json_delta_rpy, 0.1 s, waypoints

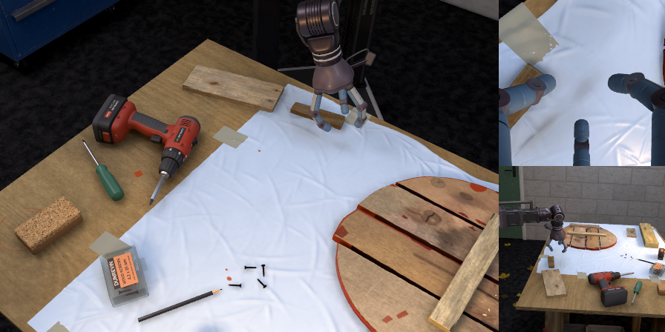R 631 -133 63, 24 27 -93, 93 -35 14, 61, tips 0 -39 147, 34 19 146, -34 19 147. Camera 1500 -462 918, -66 9 -75, 13 99 0

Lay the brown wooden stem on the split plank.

{"arm": {"position": {"x": -33.9, "y": -13.8, "z": 3.9}, "rotation": {"roll": 1.4, "pitch": -2.8, "yaw": 8.2}, "thumb": {"thumb_x": 0.0, "thumb_y": -0.9, "thumb_z": -0.2}, "index": {"index_x": -0.5, "index_y": 0.1, "index_z": -0.5}, "middle": {"middle_x": 0.2, "middle_y": -0.2, "middle_z": 0.0}}}
